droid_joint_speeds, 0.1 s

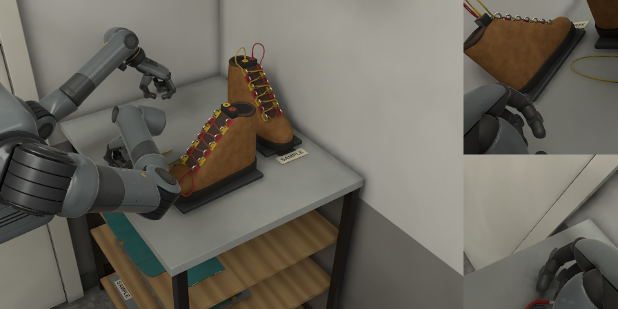R joints 53 2 -65 73 73 -61 -41, 437 229 2, -1 0 -100, -31 95 1, 6, tips 18 31 107, 25 62 109, 6 44 74, -13 40 67. L joints 29 22 12 85 37 -86 -30, 646 354 107, -1 0 -100, -88 48 1, 5, tips 18 -31 107, 25 -62 109, 6 -44 74, -13 -40 67. Torso joints 663. Base. Camera -100 -944 951, 51 64 -58, 78 -62 0

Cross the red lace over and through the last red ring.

[0.00, 0.00, 0.00, 0.00, 0.00, 0.00, 0.00, 0.93, -0.006, -0.011, -0.002, 0.000, 0.000, 0.000, 0.000, 0.000, 0.000, 0.000, 0.000, 0.000, 0.00, 0.00, 0.00, 0.00, 0.00, 0.00, 0.00, 0.94, 0.000, 0.000, 0.000, 0.000, 0.000, 0.000, 0.000, 0.000, 0.000, 0.000, 0.000, 0.000, 0.000, 0.000, 0.000, 0.00]
